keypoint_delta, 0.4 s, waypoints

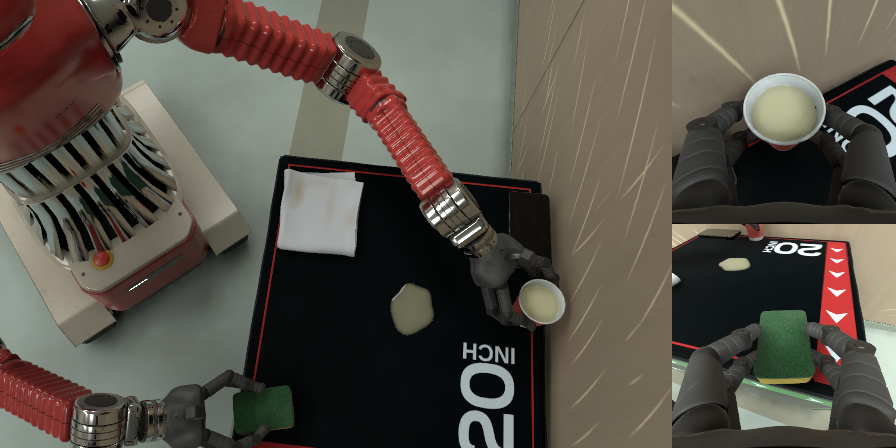R -129 982 74, 86 50 12, 14 0 -99, 47, tips 18 -32 147, 18 31 147, -18 34 147, -18 -35 147. L 336 966 245, 66 55 -51, -61 0 -79, 60, tips 18 38 147, 18 -38 147, -18 -35 147, -18 35 147. Camera 1427, 0 93 38, 100 0 0

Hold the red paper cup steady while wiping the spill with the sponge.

R556473535501500502501500493t500500500i500500501m500493499r500508499 L500500500509500512491500488t500497500i500504500m500501500r500499500
